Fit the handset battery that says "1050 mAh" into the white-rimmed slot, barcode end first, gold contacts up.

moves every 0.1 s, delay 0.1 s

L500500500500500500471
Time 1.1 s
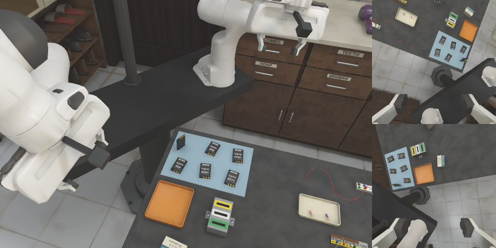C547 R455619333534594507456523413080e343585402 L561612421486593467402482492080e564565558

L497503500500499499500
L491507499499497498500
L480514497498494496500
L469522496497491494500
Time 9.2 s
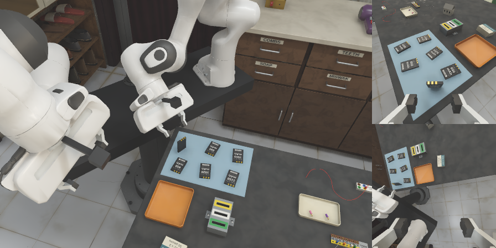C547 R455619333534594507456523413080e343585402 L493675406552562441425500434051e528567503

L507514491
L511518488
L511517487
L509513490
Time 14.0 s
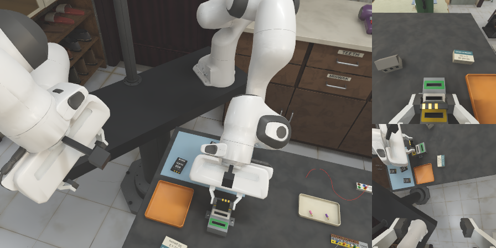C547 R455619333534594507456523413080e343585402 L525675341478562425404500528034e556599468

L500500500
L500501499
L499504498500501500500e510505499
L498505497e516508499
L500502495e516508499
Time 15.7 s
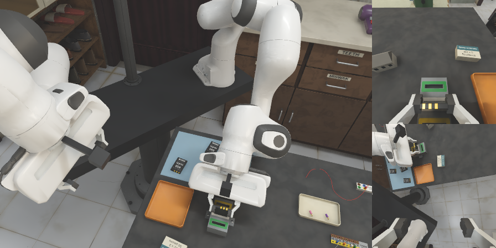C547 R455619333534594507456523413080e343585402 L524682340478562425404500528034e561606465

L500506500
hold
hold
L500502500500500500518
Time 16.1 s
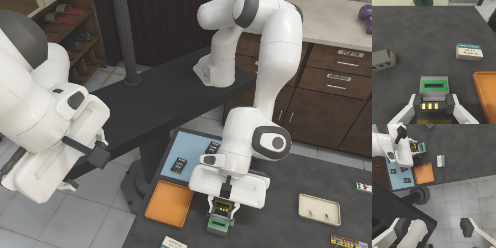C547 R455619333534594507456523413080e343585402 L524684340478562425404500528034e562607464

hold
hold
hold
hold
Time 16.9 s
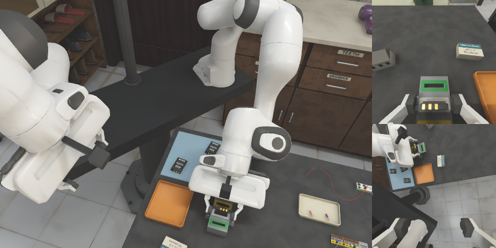C547 R455619333534594507456523413080e343585402 L524684339478562425404500528052e562608464

L503476512
L506466520
L509460525
L508462529
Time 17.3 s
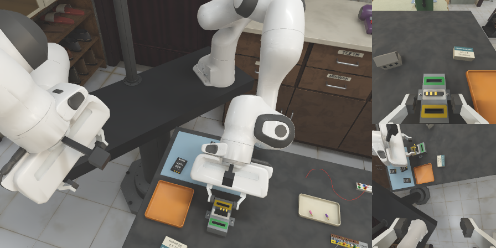C547 R455619333534594507456523413080e343585402 L526674344478562424404500528052e562598469

L507471525e488468523
L505482517e486479515
L501492509e490489508
Le495496503
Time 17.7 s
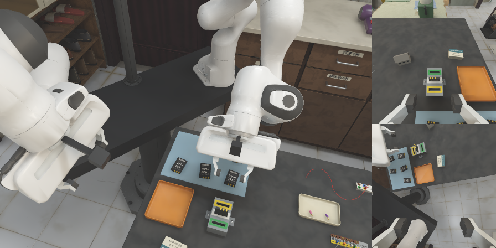C547 R455619333534594507456523413080e343585402 L529661354478562425404500528052e558585479

hold
hold
hold
hold
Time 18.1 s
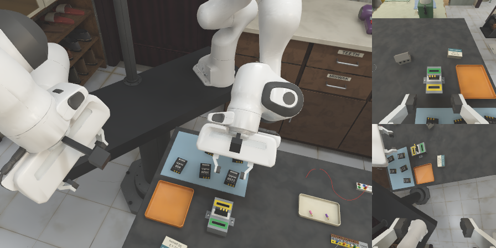C547 R455619333534594507456523413080e343585402 L529660355478562425404500528052e557584480

L500500500
hold
hold
hold
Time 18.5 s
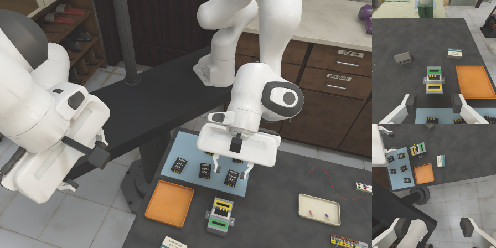C547 R455619333534594507455523413080e343585402 L529660355478562425404500528052e557584480

hold
hold
hold
hold
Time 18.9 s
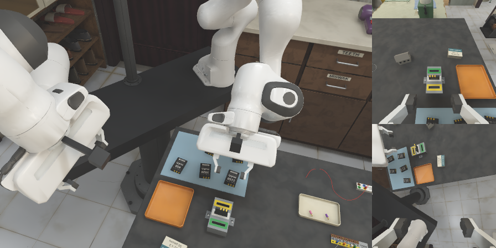C547 R455619333534594507455523413080e343585402 L529660355478562425404500528052e557584480

done
